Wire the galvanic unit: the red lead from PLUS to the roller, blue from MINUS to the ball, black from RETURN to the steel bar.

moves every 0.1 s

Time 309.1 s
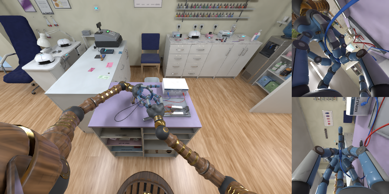C546 R510642388484500599431571489033t500474679i526500679m500526679r474500679e601667257 L513642395591500458500600500004t500512662i616500676m500489662r379500675e392625337

Rt500506500i495500500m500495500r506500500
Rt500505500i495500500m500495500r506500500
Rt500506500i495500500m500495500r506500500
Rt500506500i495500500m500495500r506500500
Rt500506500i495500500m500495500r506500500
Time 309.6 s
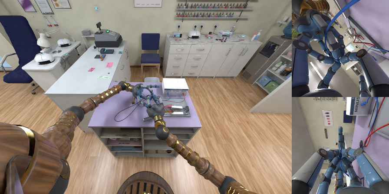C546 R510642388484500599431571489015t500484679i519500679m500519679r483500680e602667257 L513642395591500458500600500004t500512662i616500676m500489662r379500675e392625337

Rt500506499i495500500m500495500r506500499
Rt500506500i495500500m500495500r502500499
Rt500501500i494500500m500499500
Rt500500499i494500500
Ri493500499
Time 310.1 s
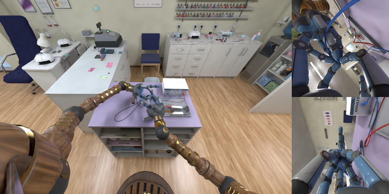C546 R510642388484500599431571489008t500488680i513500680m500516680r485500680e602667257 L513642395591500458500600500004t500512662i616500676m500489662r379500675e393625337

Rt500506498i495500497m500493497r506500497
R500499499t500510496i490500493m500487494r512500494
Rt500513493i485500489m500483490r518500490
Rm500483490
hold
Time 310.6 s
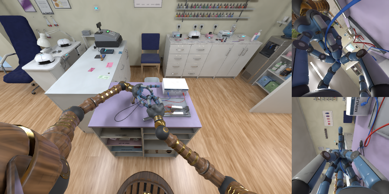C546 R511642388484500599431571489004t500491679i509499678m500514679r486500679e601667257 L513642395591500458500600500004t500512662i616500676m500489662r379500675e392625337

Rt500511494
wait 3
Lt500496498m499506496
Lt500501500m500501500
Lm500499500
Lt500502500m500498500
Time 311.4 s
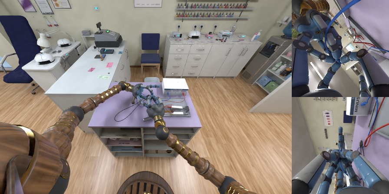C546 R511642388484500599431571489004t500491679i509499677m500514679r486500679e601667257 L513642395591500458500600500006t500513662i616500676m500488662r379500675e392625337

Lt500502499m500498499
Lt500503500m500497500
Lt500509500i512500494m500490500r490500494
Lt500509501i517500491m500491501r483500489
Lt500505501i517500490r482500487
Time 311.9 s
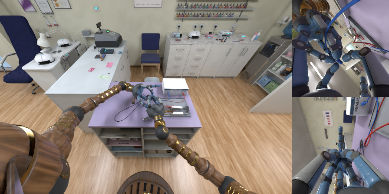C546 R510642388484500599431571489004t500491679i509500677m500514679r486500679e601667257 L513642395591500458500600500023t500522662i626500672m500480662r371500671e392625337

Li516500489m500498501r488500491
Li513500491r490500492
Li510500493
Li505500495r496500496
Li502500498
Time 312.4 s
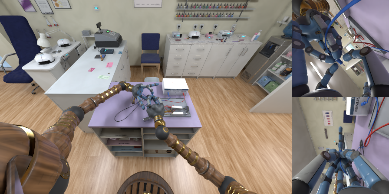C546 R510642388484500599431571489004t500491679i509500677m500514679r486500679e601667257 L513642395591500458500600500026t500523663i644500659m500477663r355500659e393625337

L500499499i503500497r499500499
L498499500
L494499502
L488499504
L479499508
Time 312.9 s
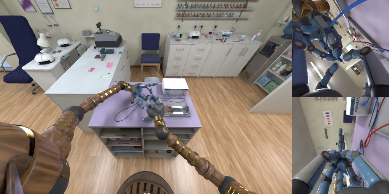C546 R510642388484500599431571489004t500491679i509500677m500514679r486500679e601667257 L510642396591500458500600500026t500523663i644500660m500477663r354500658e392625337

L469499513
L464499515
L465499515
L473499511
L485499506
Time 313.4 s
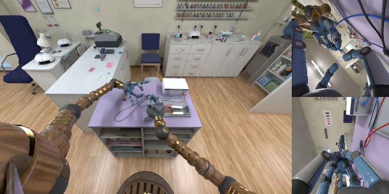C546 R510642388484500599431571489004t500491679i509500677m500514679r487500679e602667257 L493642404591500459500600500026t500523663i644500660m500477663r354500658e389621338

L494499502
hold
hold
hold
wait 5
Lt500503503i502500498m500496503r502500501
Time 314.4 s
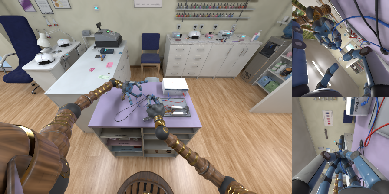C546 R510642388484500599431571489004t500491679i509500677m500514679r487500679e602667257 L490642405591500458500600500026t500523663i644500660m500477663r354500658e389620339

Lt500522514i493500505m500478514r510500508
Lt500553520i480500513m500453519r522500515
Lt500569513i472500516m500432514r530500518
Lt500560501i478500510m500438503r526500514
Lt500536495i486500504m500457496r516500507
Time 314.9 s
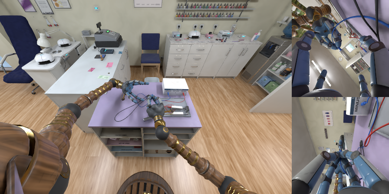C546 R510642388484500599431571489004t500491679i509500677m500514679r487500679e602667257 L490642405591500458500600500163t500594682i615500678m500411683r383500676e389620339

hold
Li499500500
Lt500502500
hold
R502498498 L502498498t500490500i493500500m500505500r506500500
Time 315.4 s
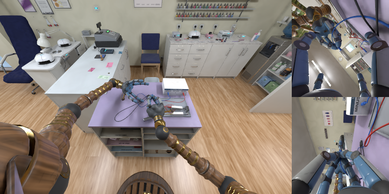C546 R510642388484500599431571489004t500491679i509500677m500514679r487500679e602667257 L490642405591500458500600500195t500610679i610500679m500391679r391500679e389620339

R505496497 L503498498t500487500i488500500m500511500r512500500
R512491495501499500500 L506499496t500489500i488500500m500512500r512500500
R521484491502498500500 L510499494500500501500t500493500i488500500m500511500r511500500
R531481487504497501500 L514498492501501503500t500495500i488500500m500511500r511500500
R540483484507495503500e542482473 L517498491503501505500t500496500i488500500m500511500r512500500
